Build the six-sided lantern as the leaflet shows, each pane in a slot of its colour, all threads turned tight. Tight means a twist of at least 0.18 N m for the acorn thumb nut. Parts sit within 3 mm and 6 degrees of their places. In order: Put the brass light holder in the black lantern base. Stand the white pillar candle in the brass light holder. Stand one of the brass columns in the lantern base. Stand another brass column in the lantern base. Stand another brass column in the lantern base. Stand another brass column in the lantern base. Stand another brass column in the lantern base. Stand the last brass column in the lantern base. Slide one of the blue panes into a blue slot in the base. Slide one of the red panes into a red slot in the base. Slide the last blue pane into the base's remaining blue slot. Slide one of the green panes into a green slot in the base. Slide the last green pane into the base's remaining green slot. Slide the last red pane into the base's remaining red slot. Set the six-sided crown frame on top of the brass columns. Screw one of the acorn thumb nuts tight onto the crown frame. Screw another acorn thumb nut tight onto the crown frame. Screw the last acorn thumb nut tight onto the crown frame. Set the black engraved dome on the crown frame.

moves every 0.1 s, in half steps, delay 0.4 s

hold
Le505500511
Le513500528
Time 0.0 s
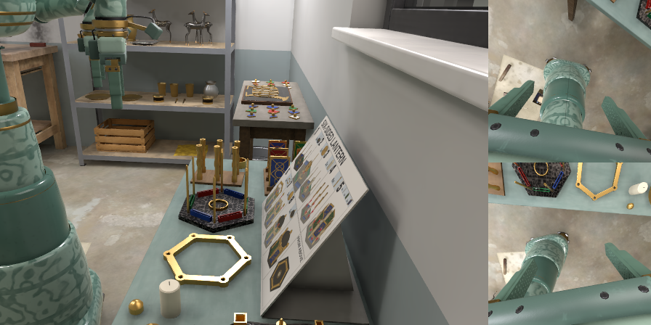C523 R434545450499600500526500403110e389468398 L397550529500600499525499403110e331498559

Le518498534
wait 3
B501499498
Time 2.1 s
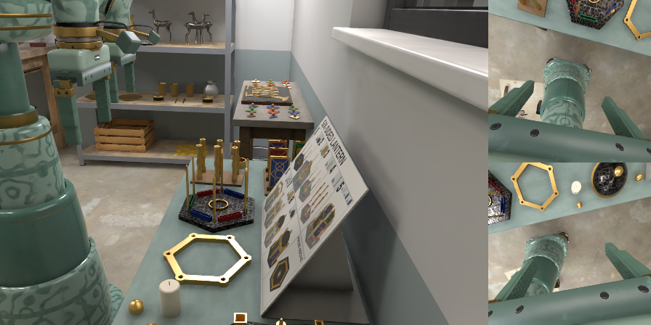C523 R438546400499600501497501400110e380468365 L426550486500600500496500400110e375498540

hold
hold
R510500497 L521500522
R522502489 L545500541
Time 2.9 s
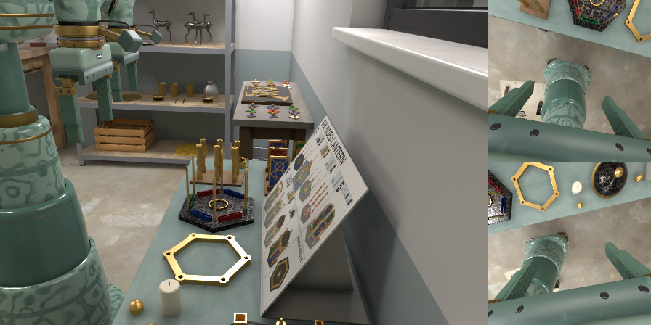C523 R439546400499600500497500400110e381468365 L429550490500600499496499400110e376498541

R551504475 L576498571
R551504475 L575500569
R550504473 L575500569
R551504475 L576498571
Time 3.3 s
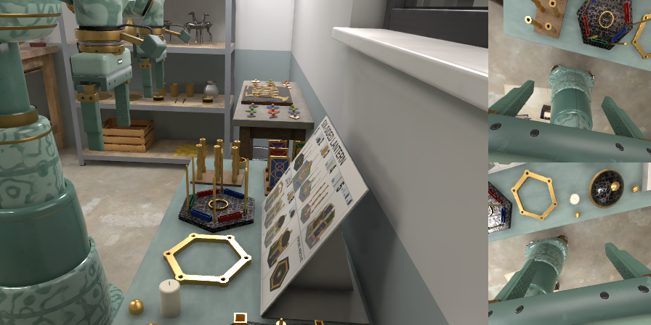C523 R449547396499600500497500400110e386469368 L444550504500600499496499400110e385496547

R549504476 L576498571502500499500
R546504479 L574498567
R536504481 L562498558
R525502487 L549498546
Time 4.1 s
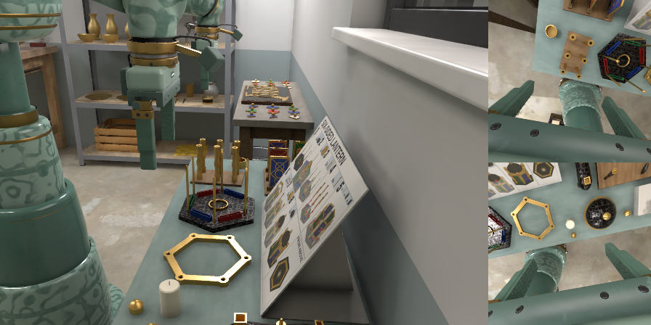C523 R470549385499600500497500400110e402469380 L476550533500600499496499400110e407484556

hold
hold
R498498501
Re495506494 Le502504503
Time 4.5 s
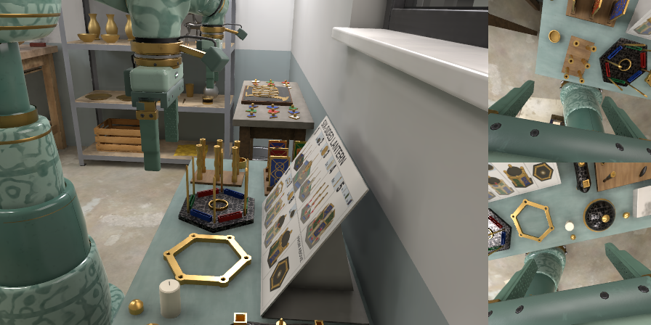C523 R471549385500600500497500400110e403468382 L478550535500600500496500400110e410482556

L499498498
Re496508491 Le501512504
Re496510488 Le500516503
Re496512488 Le500518503
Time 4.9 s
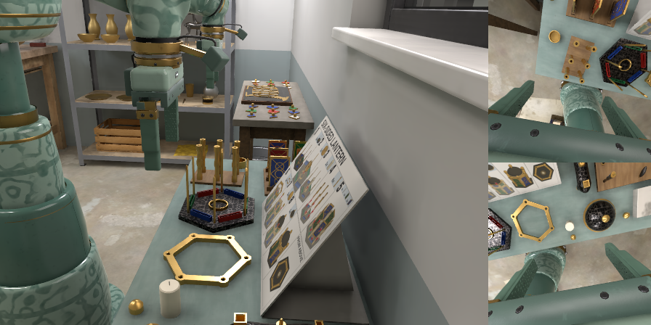C523 R471549385500600500497500400110e403468382 L478550535500600500496500400110e410482556

Re497514490 Le500516503
R499498498e495514489 Le500520503
Re495516486 Le500522503
Re495518486 Le501524504
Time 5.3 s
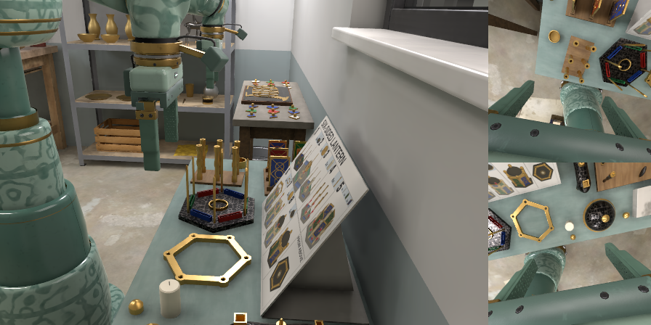C523 R471549385500600500497500400110e403470380 L478550535501600500496500400110e409484557

Re496518488 Le502526503
Re495518486 Le502528503
Re497520485 L500498500e504528502
R498498501500500500500e497522485 Le504532502
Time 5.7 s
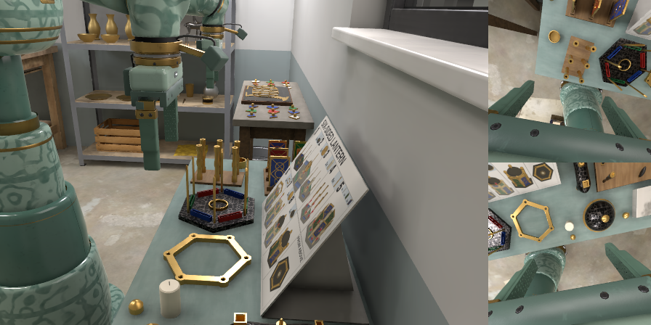C523 R471549385500600500497500400110e402473378 L478550535501600500496500400110e409489558

Re497522485 L499498498e506532501
Re498524487 Le506534501
Re499524486 Le506536501
R500498500e499524486 Le507536500
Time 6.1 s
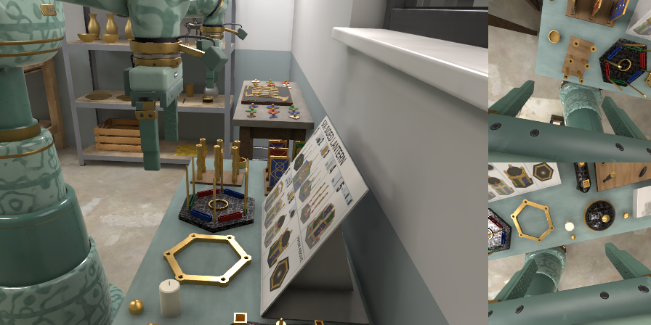C523 R471549385500600500497500400110e401477375 L478550535501600500496500400110e409495559

Re499524486 L500498500501498502500e509536499
Re499524486 Le510536497
Re501526487 Le510536500
R500498500500500500500e501524487 Le510536500
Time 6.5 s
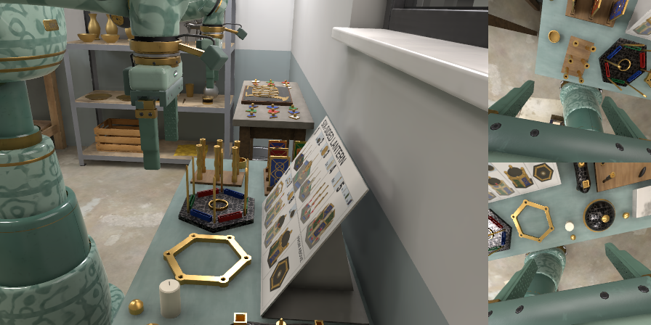C523 R471549385500600500497500400110e400483372 L478550535501600500495500400110e410503559

Re502524486 L500500500498500501500e510534500
Re502524486 Le513534501
Re503524488 Le514532505
R498500501e503524488 Le516530508
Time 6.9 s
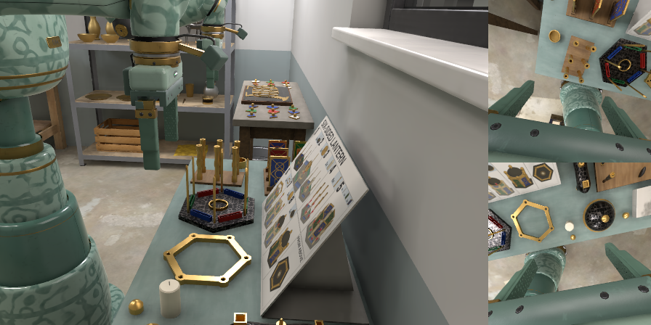C523 R471549385500600500497500400110e400488368 L478550535500600500496500400110e412511559

Re503524488 L500498500e519526519
Re505524489 L501498502e522518531
Re505522489 L501500502500500500500e523512538
Re505522489 Le525506541
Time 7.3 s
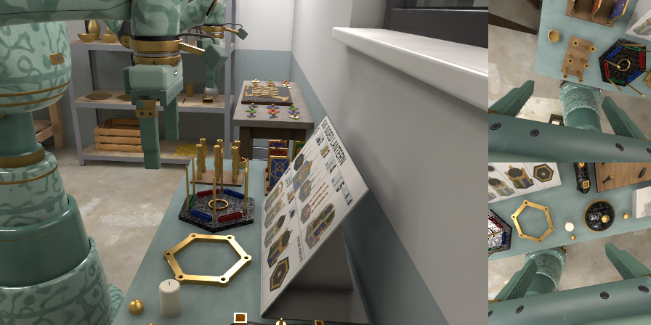C523 R471549385500600500497500400110e401493366 L478550535500600499496499400110e414518560

Re506522491 Le525504541
Re506522491 Le526502538
Re506522491 Le525502534
Re506522491 Le524502532
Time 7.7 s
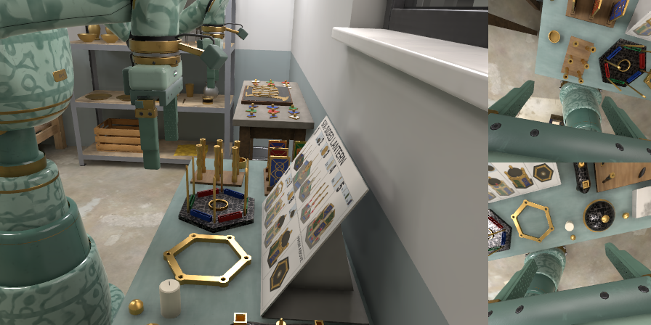C523 R471549385500600500497500400110e402498363 L478550535501600500496500400110e419523566

Re507522490 Le524502529
Re507520490 Le523502528
Re507520490 Le523500525
Re507520490 Le521500522
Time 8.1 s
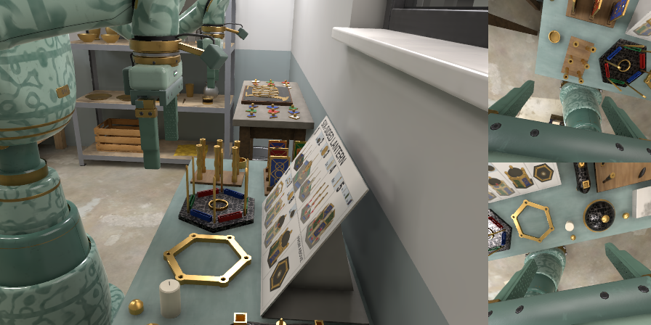C523 R471549385500600500497500400110e403503361 L478550535500600500496500400110e424524574

Re507520492 Le520502520
Re507520492 Le520502517
Re507520492 Le519502516
Re507518492 Le518502514
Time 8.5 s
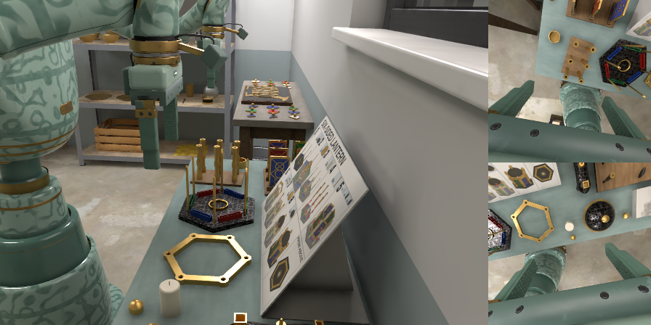C523 R471549385500600500497500400110e405508359 L478550535500600500496500400110e429524580

R497500500500500500500e507518492 Le518502514
Re507518492 Le517502513
Re508516494 Le515504511
Re509516496 Le515504511
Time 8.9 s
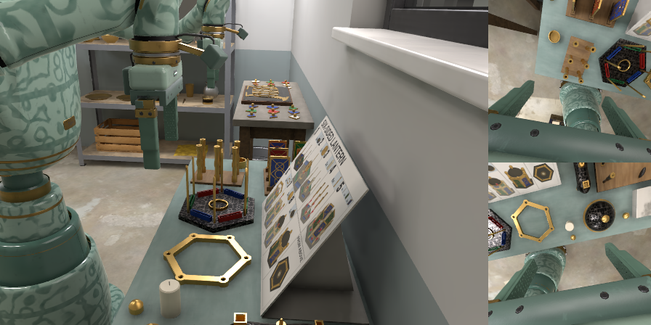C523 R471549385500600500497500400110e407512357 L478550535500600500496500400110e433524584

Re511518495 L500500500e515504511
R500500500e509516496 Le514502509
Re508512497 Le510502507
R498500501e506510498 Le509504506
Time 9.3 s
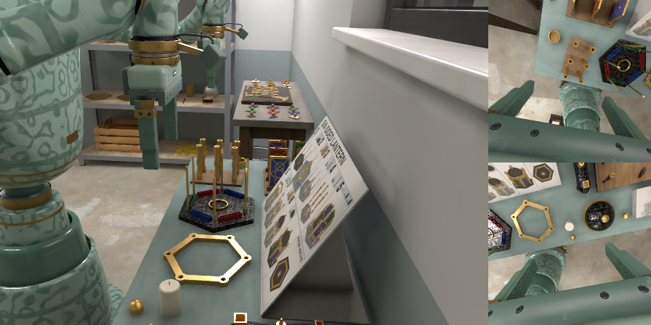C523 R471549385500600500497500400110e408516355 L478550535500600500496500400110e437525587

Re505508496 Le508504504
Re505508496 L500502500e508504504
Le507502502
Re504508499 Le505502504
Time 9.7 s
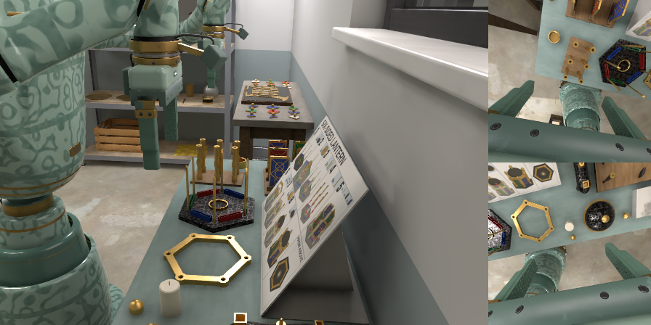C523 R471549385500600500497500400110e410519354 L478550535500600500496500400110e440525589

hold
R500502500e502506499 Le504502502
Re500504497
hold
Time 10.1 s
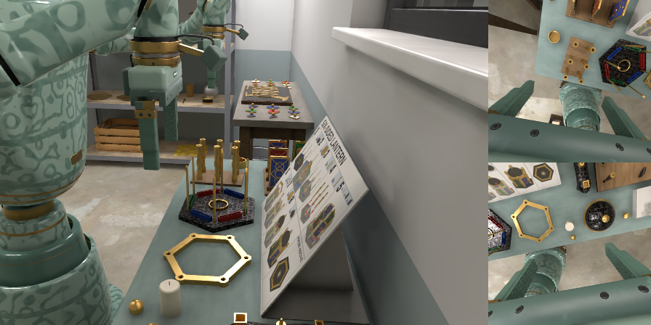C523 R471549385500600500496500400110e411521354 L478550535500600500496500400110e442526590

L500500500
hold
hold
L500500500
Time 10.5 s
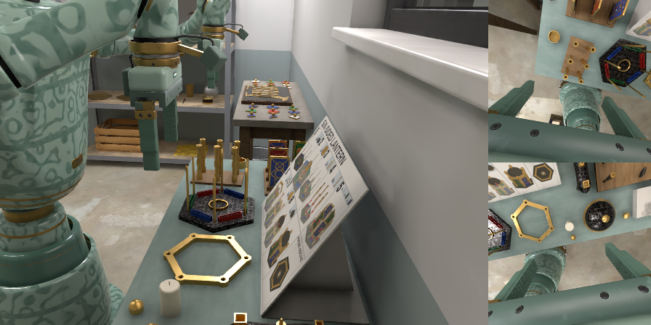C523 R471549385500600500497500400110e412522353 L478550535500600500495500400110e442526590

hold
hold
hold
R500510500e498498497 L500510500e495478514
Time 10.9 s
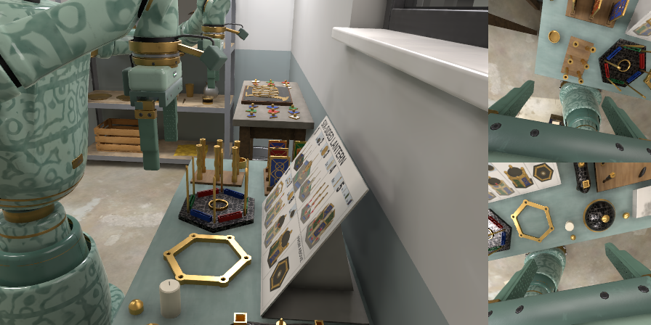C523 R471549385500600500497500400110e412522353 L478550535500600500496500400110e443526590

R500526500e494498492 L502526499e491458524
R500542500e496508491 L503540500498498501500e491462524
R502550499501500502500e496522491 L503548500e493480520
R500548500e500528493 L500546500e496496515
R498542501500500500500e500530493 L498540501e498502511
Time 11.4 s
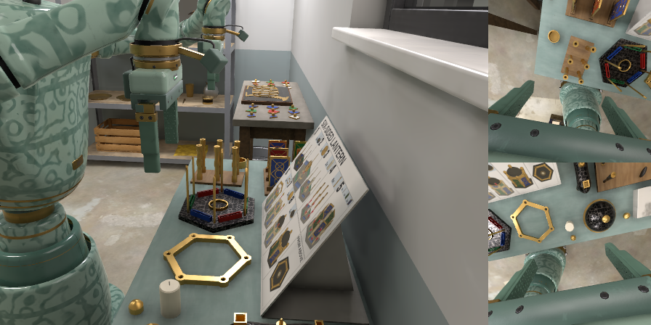C523 R471551385500600500496500400110e412521353 L478552535500600501496500400110e442524591

R496532501e500530493 L496532501499500498500e499502508
R496514501499500498500e499522496 Le498494507
R496500501
L496496498
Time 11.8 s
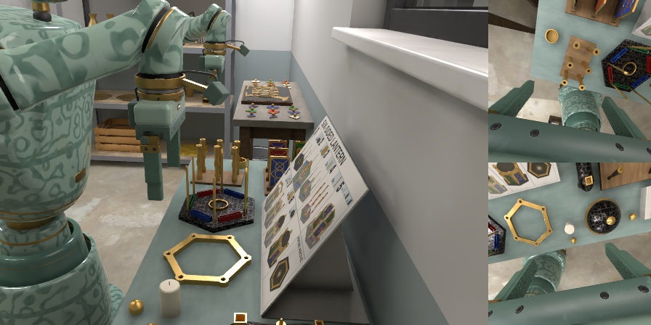C523 R471561385499600500496500400110e411525351 L479563535499600500496500400110e441520595

hold
L500502500
L501500502500500500460
L506488508500502500460
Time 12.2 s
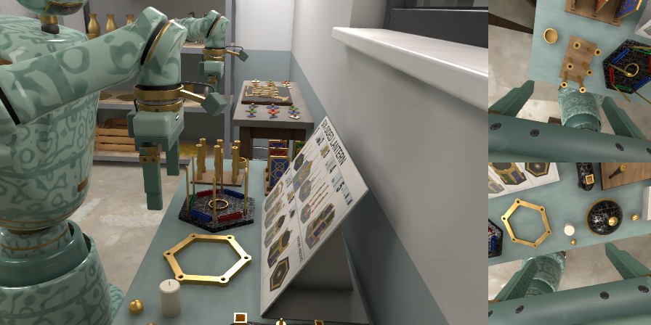C523 R471564385500600500497500400110e411530350 L478565535500600500496500400110e440519597

L516472515500504500468
L529488526502506499500
L538524534502508499500
L541556539500510500500
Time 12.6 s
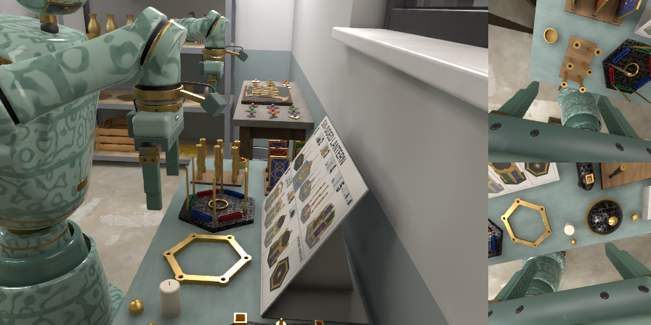C523 R471564385500600500497500400110e411530350 L478565535500600500496500400080e440519596

L540576538500510500500
L538584534502510499500
L538586534502510499500
L536588536500512497500
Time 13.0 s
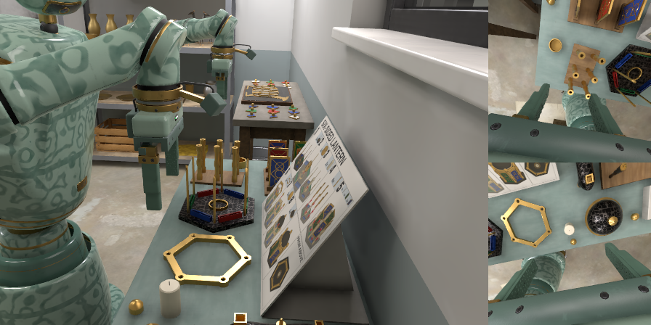C523 R471564385500600500497500400110e411530350 L485566541500600500491500400064e440520597

L535588534500512497500
L530588528500510500500
L521592519500510500500
L511584512500510497500
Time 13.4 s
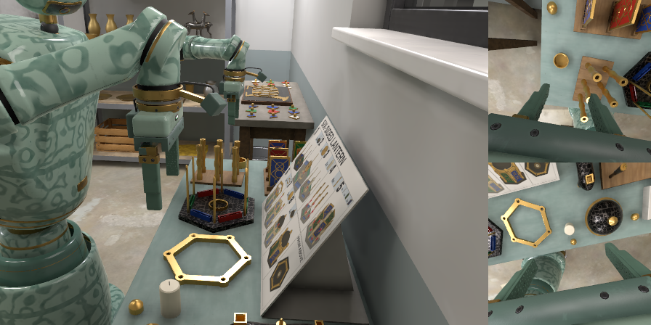C523 R471564385500600500497500400110e411530350 L494584549499600500483500401064e441531598

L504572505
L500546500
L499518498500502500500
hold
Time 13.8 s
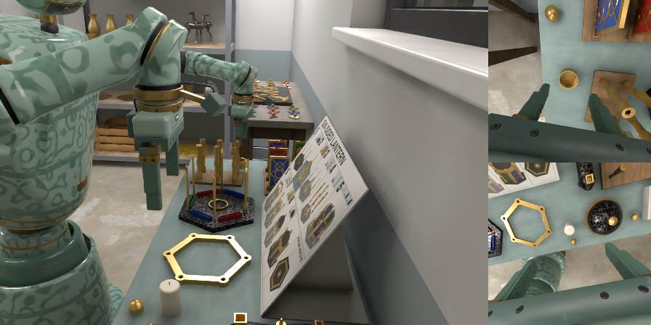C523 R471564385500600500497500400110e411530350 L500604554499600500475500403064e442542597

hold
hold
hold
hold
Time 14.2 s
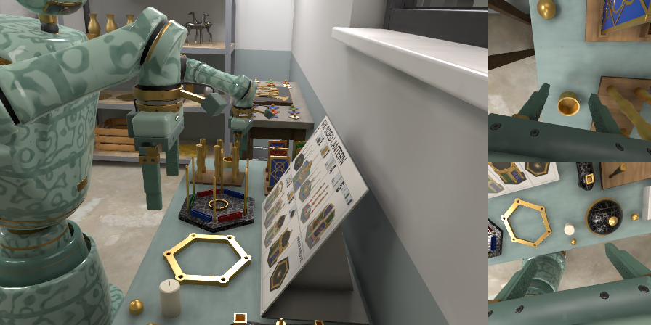C523 R471564385500600500497500400110e411530350 L500612554500600500473500404064e442548596

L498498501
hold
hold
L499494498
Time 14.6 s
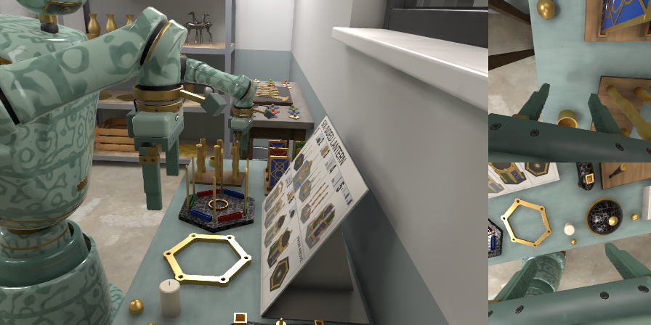C523 R471564385500600500497500400110e411530350 L500612554500600500473500404064e442548596

L497472500
L493446500
L472430503
L448430503
L425456505
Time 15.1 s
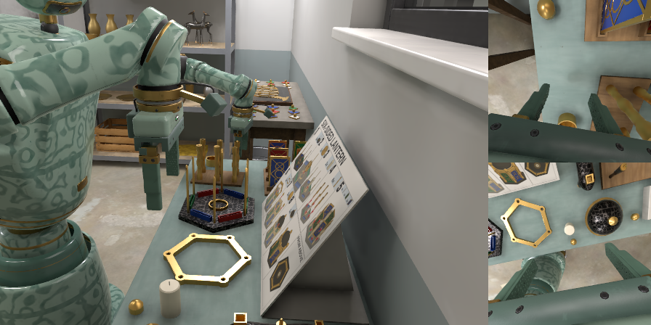C523 R471564385500600500497500400110e411530350 L500611554500600500473500404064e442547597

L411492508500500500500
L419534507
L436562507
L462570506
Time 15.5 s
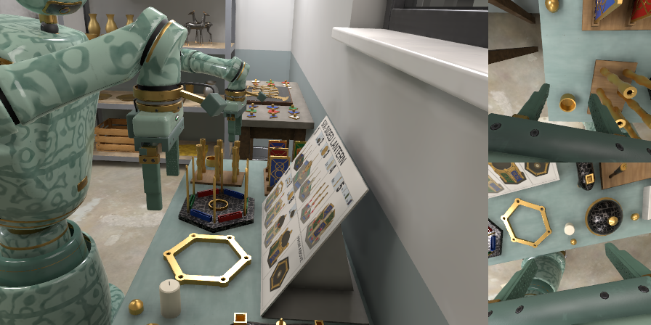C523 R471564385500600500497500400110e411530350 L493597555501600500473500404064e438541601

L486558501
L496534498
hold
L498500501
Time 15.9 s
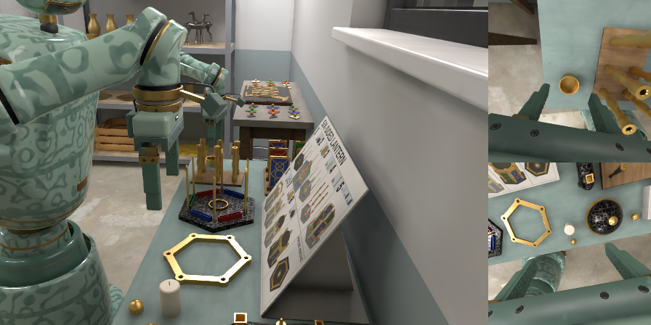C523 R471564385500600500497500400110e411530350 L477606556501600500473501404064e428542609

hold
L498504501
L497522502
L492542503
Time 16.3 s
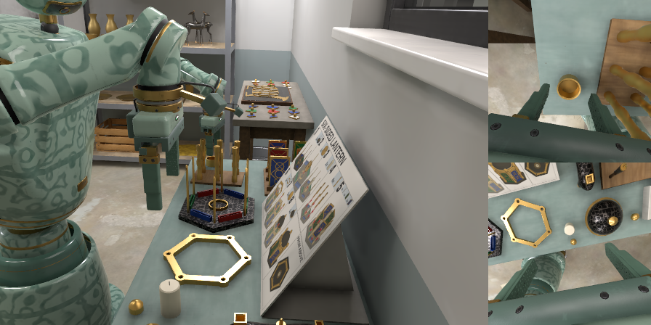C523 R471564385500600500497500400110e411530350 L476612556500600500473500404064e428546609

L494546502
L498536501
L498518501
hold
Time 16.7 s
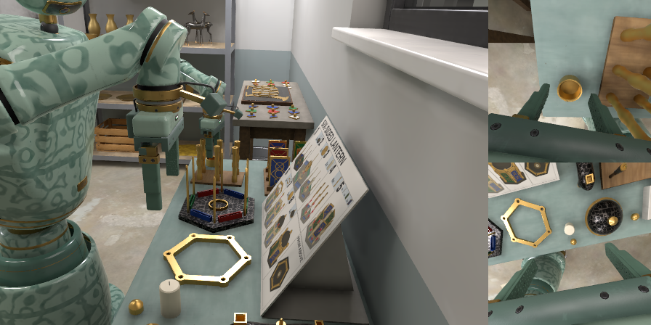C523 R471564385500600500497500400110e411530350 L476615557500600500473500404064e427546609

L500498500
hold
hold
hold
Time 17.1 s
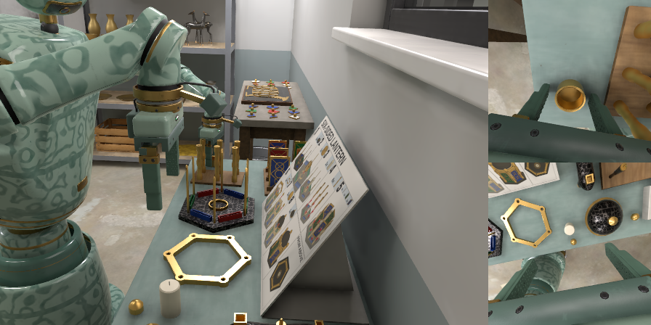C523 R471564385500600500497500400110e411530350 L475622557500600500473500404064e427550608

L498498501500500500477
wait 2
L500500500500500500495
L499484498
L499454498
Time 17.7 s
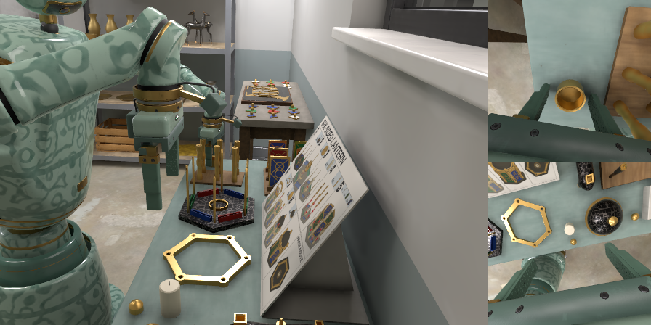C523 R471564385500600500497500400110e411530350 L475622557500600500473500404049e427550608

L500424500
L500402500
L500396490498498501500
L503398473e520454490
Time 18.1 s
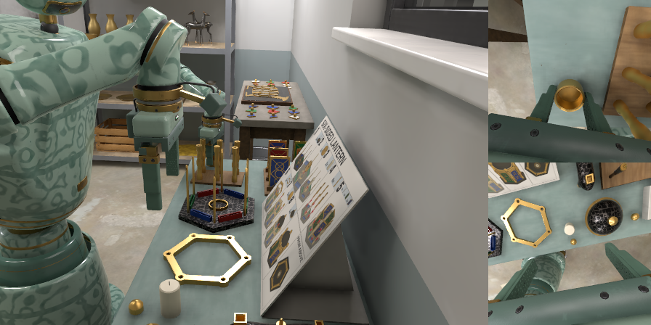C523 R471564385500600500497500400110e411530350 L475621557500600500473500404043e427549609

L507414448
L511434423
L513450406
L515458402
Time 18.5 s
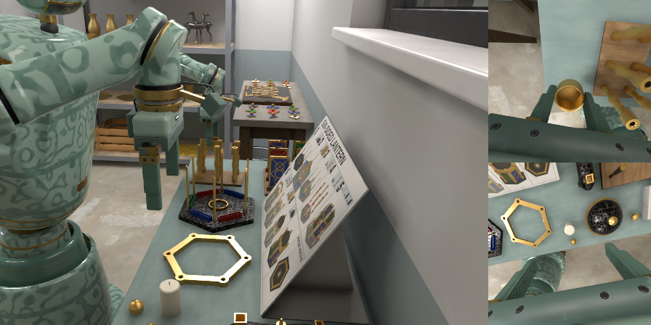C523 R471564385500600500497500400110e411530350 L476601556501600500474500404043e426542610

L514460401499500498500
L513460399
L514462401
L514462401
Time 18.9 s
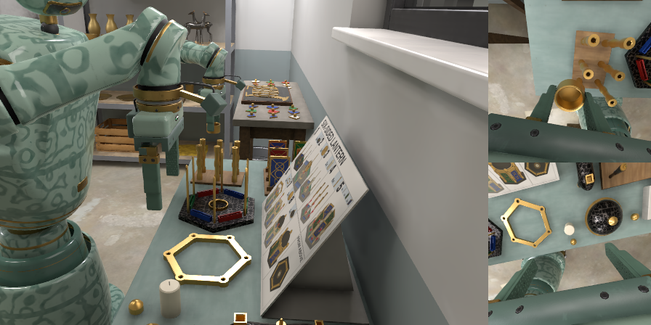C523 R471564385500600500497500400110e411530350 L478586541500600500474500404043e438534602

L514462401
L514462401
L514468398
L514480398
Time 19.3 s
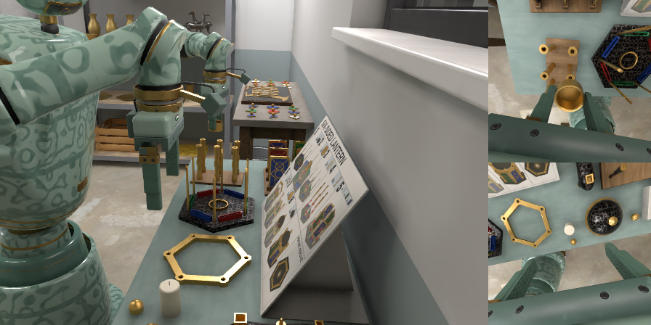C523 R471564385500600500497500400110e411530350 L481578519500600500474500404043e451526585

L514506403
L512540415
L510568436498500497500
L506586464e513566471
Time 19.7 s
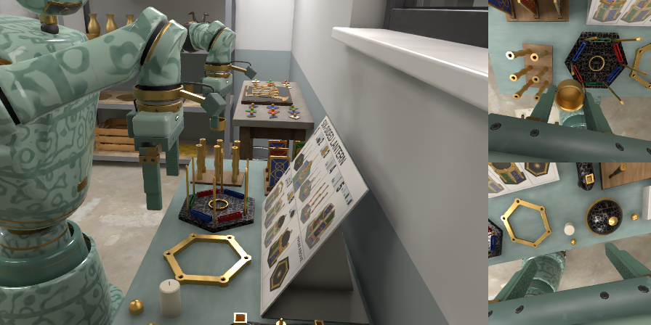C523 R471564385500600500497500400110e411530350 L484570497500600500474500404043e459519565

L502592486
L502590499
L501588502
L498590501
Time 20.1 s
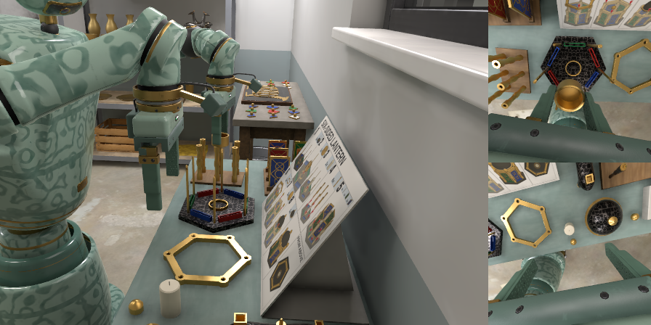C523 R471564385500600500497500400110e411530350 L486578478500600500474500403043e463523547

L498582501
L500570503
L498550501
L498520501
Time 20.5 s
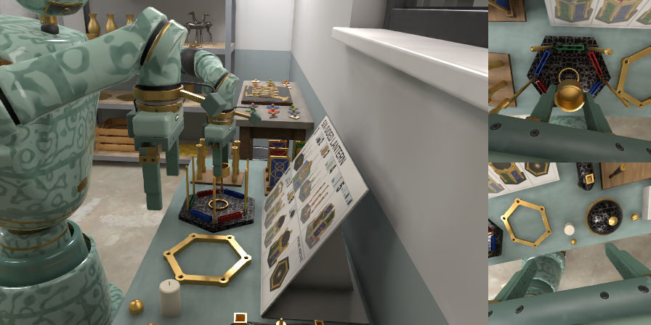C523 R471564385500600500497500400110e411530350 L487597476501600500474500403043e464537546

L498502501
hold
hold
L493506500501500502500
